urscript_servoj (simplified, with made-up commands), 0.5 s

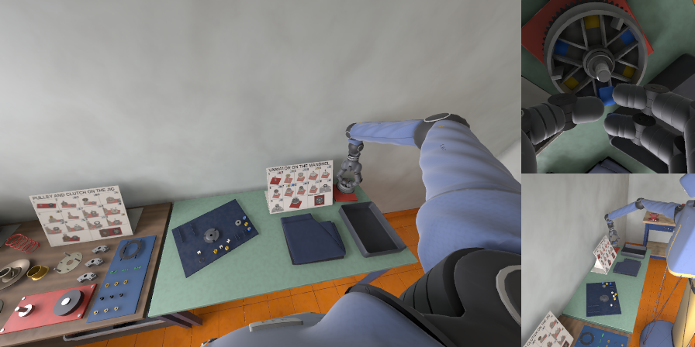R joints 84 55 -121 53 -72 18 -125, 702 -786 905, -24 0 -97, -80 -57 20, 3, tips 0 -15 159, 15 13 161, -15 7 159. Torso joints 914. Base. Camera 137 -35 1733, 69 -21 -69, -29 -96 0
servoj([1.4578, 0.9584, -2.1046, 0.9284, -1.2615, 0.3069, -2.1802])
rq_move(250)
set_thumb([0.000, -0.015, 0.159])
set_index([0.015, 0.013, 0.161])
set_middle([-0.015, 0.007, 0.159])
set_torso([0.914])
set_base([0.000, 0.000, 0.0000])

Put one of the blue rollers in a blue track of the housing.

servoj([1.4489, 0.9438, -2.1361, 0.9155, -1.2254, 0.3302, -2.1671])
rq_move(255)
set_thumb([0.000, -0.012, 0.157])
set_index([0.015, 0.008, 0.158])
set_middle([-0.015, 0.008, 0.159])
set_base([0.000, 0.000, -0.0003])
